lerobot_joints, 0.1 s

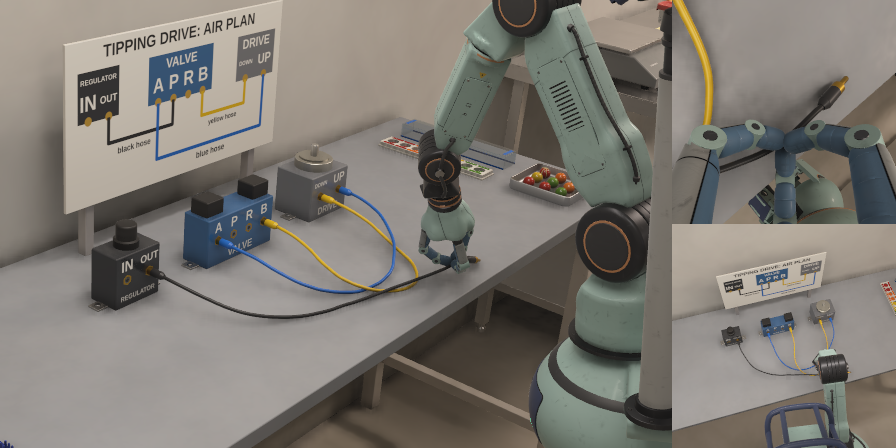R joints 31 22 130 135 -26 6, 250 -275 878, -17 -34 -93, -98 -4 19, 1, tips 0 -7 134, 7 4 130, -9 6 133. Torso joints 268. Base. Camera 76 1590 1769, 19 -89 -41, -96 -25 9
{"j1.pos": 31.1, "j2.pos": 21.9, "j3.pos": 130.4, "j4.pos": 135.4, "j5.pos": -25.6, "j6.pos": 6.4, "grip.pos": 1, "thumb_x.pos": 0.0, "thumb_y.pos": -7.5, "thumb_z.pos": 133.9, "index_x.pos": 6.7, "index_y.pos": 4.3, "index_z.pos": 130.1, "middle_x.pos": -8.7, "middle_y.pos": 6.3, "middle_z.pos": 133.1, "t1.pos": 267.8, "forward.pos": 0.0, "left.pos": 0.0, "turn_left.pos": 0.0}

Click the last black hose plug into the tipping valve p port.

{"j1.pos": 30.8, "j2.pos": 23.9, "j3.pos": 130.6, "j4.pos": 131.7, "j5.pos": -23.9, "j6.pos": 10.6, "grip.pos": 0, "thumb_x.pos": 0.0, "thumb_y.pos": -2.5, "thumb_z.pos": 129.5, "index_x.pos": 5.1, "index_y.pos": 3.0, "index_z.pos": 128.5, "middle_x.pos": -1.6, "middle_y.pos": 1.4, "middle_z.pos": 127.8, "t1.pos": 267.8, "forward.pos": -0.1, "left.pos": 0.0, "turn_left.pos": 0.0}
